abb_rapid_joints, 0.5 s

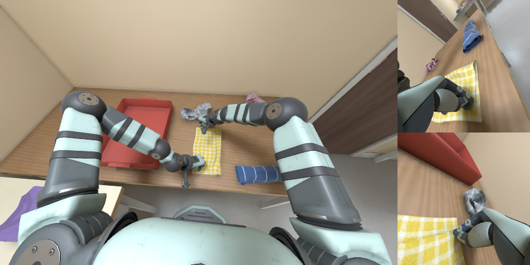R joints 104 -2 31 72 6 -2 -41, 595 24 13, 0 1 -100, 76 66 0, 0, tips 13 39 103, 21 37 104, 6 39 104, -8 36 47. L joints 103 25 43 131 15 37 -65, 349 27 12, 0 -1 -100, -59 81 -1, 0, tips 13 -47 101, 20 -38 104, 4 -35 101, -9 -36 47. Torso joints 716. Base. Head 5 55. Camera 126 7 638, 57 5 -82, 9 -100 0
T_ROB_R: MoveAbsJ [103.6,-2.5,30.6,71.7,6.4,-2.4,-40.9], vmax, fine, tool0;
T_ROB_R: g_MoveTo 0.0;
T_ROB_R: Set_thumb [13.5,38.6,102.8];
T_ROB_R: Set_index [20.9,37.5,103.9];
T_ROB_R: Set_middle [6.0,38.7,104.4];
T_ROB_R: Set_ring [-8.3,36.2,47.3];
T_ROB_L: MoveAbsJ [103.1,25.4,43.4,131.2,15.4,37.0,-64.8], vmax, fine, tool0;
T_ROB_L: g_MoveTo 0.0;
T_ROB_L: Set_thumb [12.5,-46.7,100.9];
T_ROB_L: Set_index [20.0,-37.6,103.9];
T_ROB_L: Set_middle [4.0,-34.7,100.8];
T_ROB_L: Set_ring [-8.7,-36.1,47.2];
Set_torso [716.0];
Set_base [0.0,0.0,0.0];
Set_head [5.0,55.0];

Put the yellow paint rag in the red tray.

T_ROB_R: MoveAbsJ [108.5,-0.8,31.5,77.9,8.9,0.0,-37.5], vmax, fine, tool0;
T_ROB_R: g_MoveTo 31.3;
T_ROB_R: Set_thumb [12.5,15.7,104.3];
T_ROB_R: Set_index [20.7,61.9,105.2];
T_ROB_R: Set_middle [4.9,62.4,104.9];
T_ROB_R: Set_ring [-8.3,34.0,53.4];
T_ROB_L: MoveAbsJ [108.3,24.8,44.6,134.3,20.8,37.4,-54.2], vmax, fine, tool0;
T_ROB_L: g_MoveTo 30.1;
T_ROB_L: Set_thumb [13.1,-16.2,104.5];
T_ROB_L: Set_index [20.0,-61.1,105.7];
T_ROB_L: Set_middle [5.3,-61.7,105.1];
T_ROB_L: Set_ring [-8.7,-34.1,53.4];
Set_base [0.0,-0.1,0.0];
